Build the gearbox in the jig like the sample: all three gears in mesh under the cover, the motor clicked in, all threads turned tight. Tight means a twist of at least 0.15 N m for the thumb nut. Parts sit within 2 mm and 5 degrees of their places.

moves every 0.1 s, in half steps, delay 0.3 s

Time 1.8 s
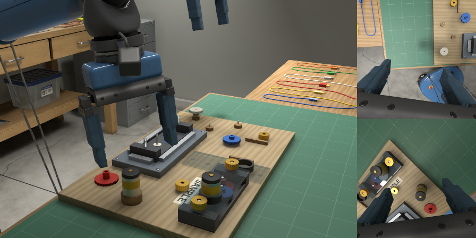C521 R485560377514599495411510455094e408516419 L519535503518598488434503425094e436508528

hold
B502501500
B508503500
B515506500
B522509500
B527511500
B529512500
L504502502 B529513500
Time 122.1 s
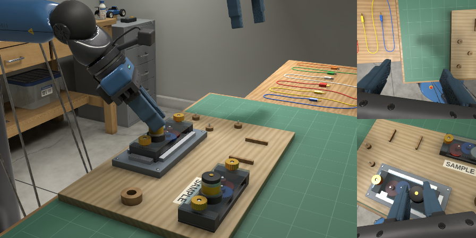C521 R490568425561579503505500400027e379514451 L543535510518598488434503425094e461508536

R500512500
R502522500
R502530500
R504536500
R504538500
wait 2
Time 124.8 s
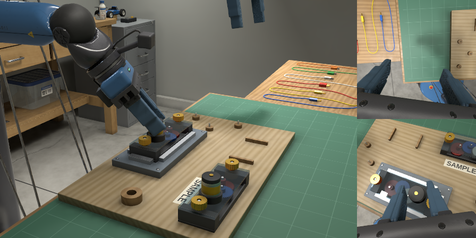C521 R490570425561579504506500400039e380514451 L543535510518598488434503425094e461508536

R498466500
R496458500498500500516
R482450497494502500500
R468446496490504501531
R456446495486506501500
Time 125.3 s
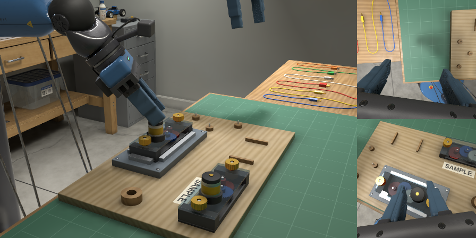C521 R490564425561579503506500400039e379514451 L543535510518598488434503425094e461508536

R453450493484506501500
R462462494488504501500
R474476498492502500500
R488488499494502500500
hold
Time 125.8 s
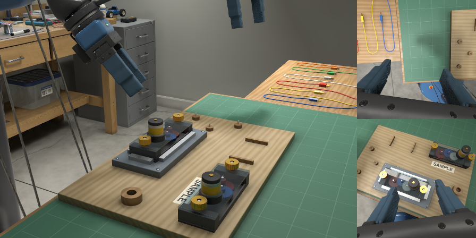C521 R480549423560579492502488401070e370510453 L543535510518598488434503425094e461508536

hold
hold
hold
hold
hold
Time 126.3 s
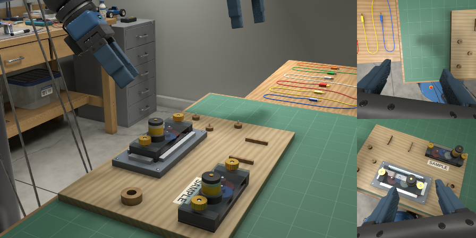C521 R477547423560579489501485401070e366508453 L543535510518598488434503425094e461508536

hold
hold
hold
hold
hold
hold
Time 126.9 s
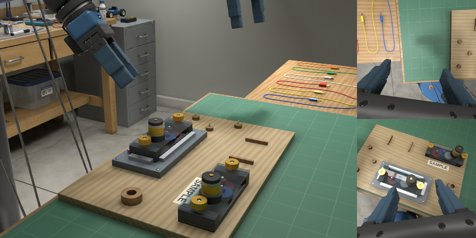C521 R477547423560579489501485401070e366508453 L543535510518598488434503425094e461508536

hold
hold
hold
hold
hold
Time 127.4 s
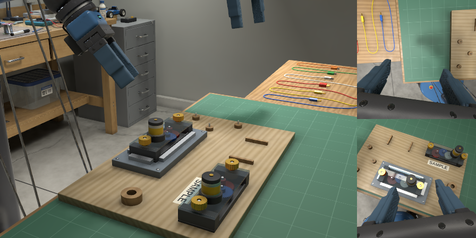C521 R477547423560579489501485401070e366508453 L543535510518598488434503425094e461508536

done
